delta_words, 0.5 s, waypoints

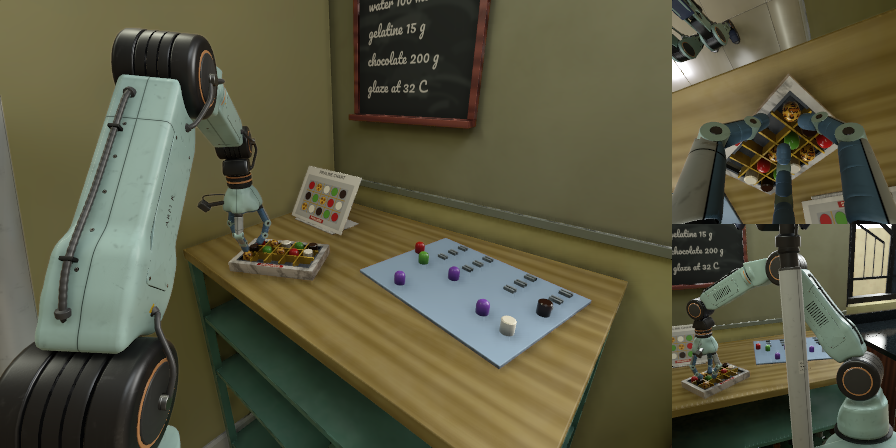R -238 377 805, 0 100 1, 6 -1 100, 38, tips 0 -28 147, 23 13 147, -24 13 147. Base. Camera 454, -1 39 92, 100 3 0

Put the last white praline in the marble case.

R right 162 up 26 near 86 cw 6 open 1t500500500i501500500m499500500
